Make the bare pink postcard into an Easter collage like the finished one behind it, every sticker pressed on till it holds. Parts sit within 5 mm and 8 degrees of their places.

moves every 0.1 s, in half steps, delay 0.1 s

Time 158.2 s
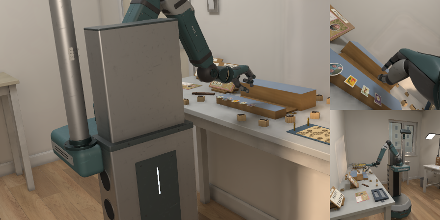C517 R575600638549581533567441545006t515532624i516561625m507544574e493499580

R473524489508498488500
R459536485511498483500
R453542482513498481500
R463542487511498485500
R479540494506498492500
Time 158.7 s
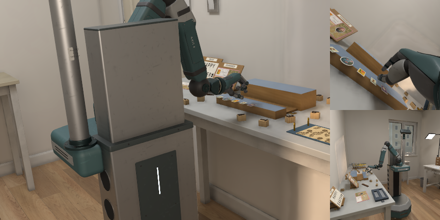C517 R567606635558572539559430541006t515532624i516561625m507544574e499504585

R494532500502500496500
R501522502
R505512503
R507508505
R507504505
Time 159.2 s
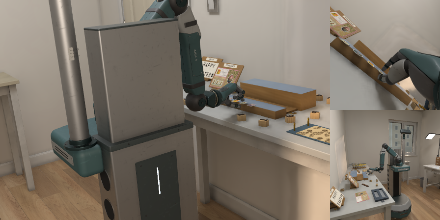C517 R565614635560568541556427539006t515532624i516561625m507544574e506512590

R507500505
hold
hold
hold
R500498500
R500494500
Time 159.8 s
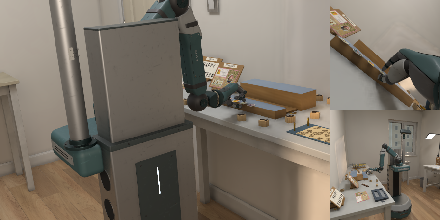C517 R566614636560568541556427539006t515532624i516561625m507544574e506512590

R500492500
R500490500
R501490502
R503488503
R504486505
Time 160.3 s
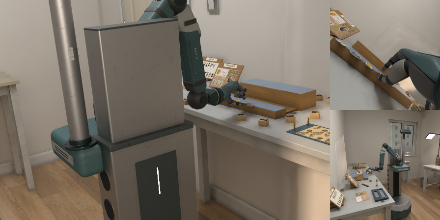C517 R567612636560568541556427539006t515532624i516561625m507544574e505510589

R505482503
R508470501500500503500
R512460498497502505500t500505500i500496500
R515464496494502508500
R517474496493502511500t500502500i500498500
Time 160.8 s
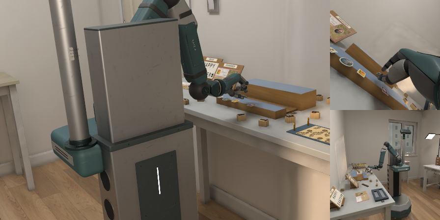C517 R569604636559571540559429540003t515534624i516560625m507544574e500505585

R512486498495502507500t500501500i500499500m500500499
Rm499500500
Ri500499500m500500499
Rt500501500
Rm500500501
Rt500501500i500499500m500499500 B504500500
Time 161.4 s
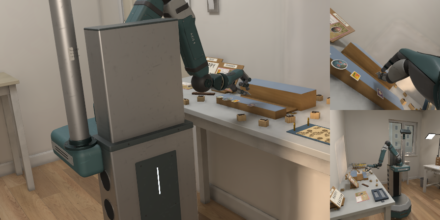C517 R571602636556574537562433541000t515536624i516558625m506544574e496501582

Rm500500501 B512500500
B520500500
B528500500
B536500500
B543500501
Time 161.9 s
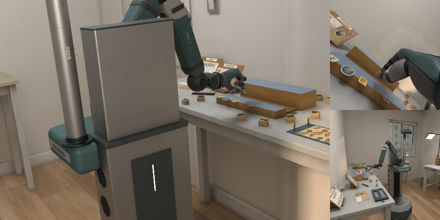C517 R566602642556574537562433541000t515537624i516557625m507544574e492501589

B548500501
B554500500
R500500500 B559500500
B563500500
B566500501
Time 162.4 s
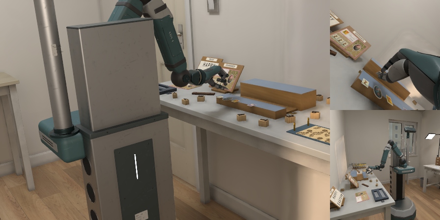C517 R551602665556574537562433541000t515537624i516557625m507544574e477501612

B569500501
B570500501
B570500500
B569500500
B567500500
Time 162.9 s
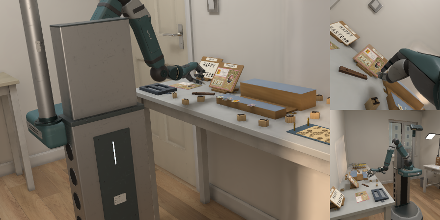C517 R530602697556574537562433541000t515537624i516557625m507544574e456501643

B565500501
B561500501
B556500500
B551500500
B545500500
